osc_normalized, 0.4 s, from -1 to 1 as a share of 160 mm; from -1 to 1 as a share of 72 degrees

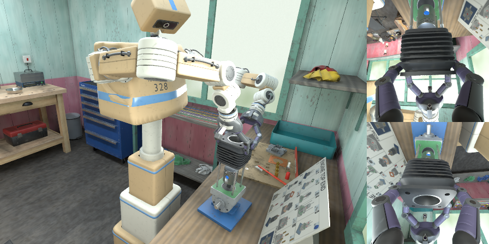R 428 -50 1161, 6 43 -90, -99 16 1, 98, tips 0 -58 146, 0 56 147. L 439 8 1159, -13 -76 -64, 99 -16 0, 97, tips 0 57 147, 0 -57 147. Base. Camera 620 -760 1519, -47 81 -36, 85 52 6

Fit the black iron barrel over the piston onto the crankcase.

[-0.003, 0.004, -0.078, 0.000, 0.000, 0.000, -0.32, 0.000, 0.000, 0.000, 0.000, 0.000, 0.000, -0.001, 0.002, -0.078, -0.005, 0.000, 0.000, -0.30, 0.000, 0.000, 0.000, 0.000, 0.000, 0.000, 0.000, 0.000, 0.000]
